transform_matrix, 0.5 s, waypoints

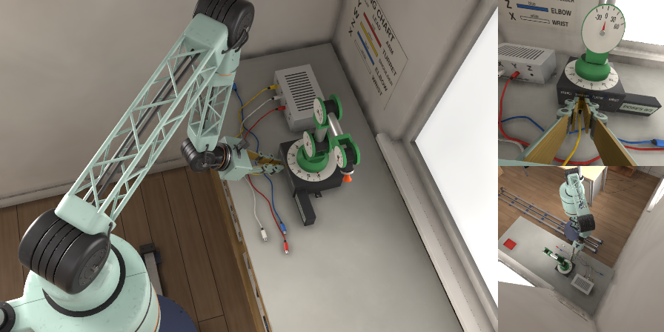R 375 -626 64, 1 -79 -61, -100 -1 0, 13. Base. Camera -437 -209 1718, 44 -17 -88, -28 -96 5
matrix: 0.006 -1.000 0.009 0.375 -0.609 -0.011 -0.793 -0.626 0.793 0.000 -0.609 0.064; gripper: 0.013
base: 0.000 0.000 0.000

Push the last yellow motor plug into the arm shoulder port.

matrix: 0.005 -1.000 0.008 0.376 -0.601 -0.009 -0.799 -0.632 0.799 -0.001 -0.601 0.063; gripper: 0.000
base: 0.000 0.000 -0.001
